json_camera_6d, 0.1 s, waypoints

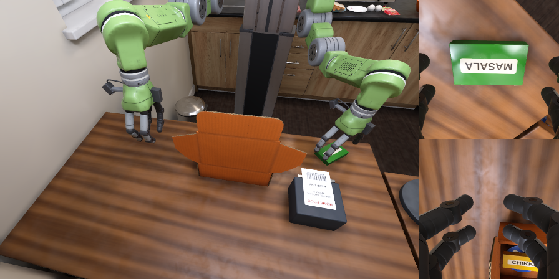R -164 -20 547, 0 75 66, 20 -65 74, 30, tips 19 -23 147, 18 23 146, -18 23 147, -18 -23 146. L 428 19 672, 4 64 76, 90 -36 26, 120, tips 19 68 146, 18 -68 147, -18 -68 147, -18 68 147. Base. Camera 597, -4 -65 -76
{"right": {"position": [-0.164, -0.020, 0.547], "rotation": [-0.980, -0.135, 0.147, 0.199, -0.648, 0.735], "gripper": 0.030, "thumb": [0.019, -0.023, 0.147], "index": [0.018, 0.023, 0.146], "middle": [-0.018, 0.023, 0.147], "ring": [-0.018, -0.023, 0.146]}, "left": {"position": [0.428, 0.019, 0.672], "rotation": [-0.442, -0.675, 0.591, 0.896, -0.361, 0.259], "gripper": 0.120, "thumb": [0.019, 0.068, 0.146], "index": [0.018, -0.068, 0.147], "middle": [-0.018, -0.068, 0.147], "ring": [-0.018, 0.068, 0.147]}, "base": [0.000, 0.000, 0.000]}

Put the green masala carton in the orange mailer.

{"right": {"position": [-0.164, -0.019, 0.547], "rotation": [-0.980, -0.130, 0.150, 0.199, -0.656, 0.728], "gripper": 0.031, "thumb": [0.019, -0.023, 0.147], "index": [0.018, 0.023, 0.147], "middle": [-0.018, 0.023, 0.147], "ring": [-0.018, -0.023, 0.147]}, "left": {"position": [0.429, 0.042, 0.700], "rotation": [-0.442, -0.675, 0.591, 0.896, -0.358, 0.262], "gripper": 0.107, "thumb": [0.019, 0.061, 0.146], "index": [0.018, -0.061, 0.147], "middle": [-0.018, -0.061, 0.147], "ring": [-0.018, 0.061, 0.147]}, "base": [0.001, 0.000, 0.000]}
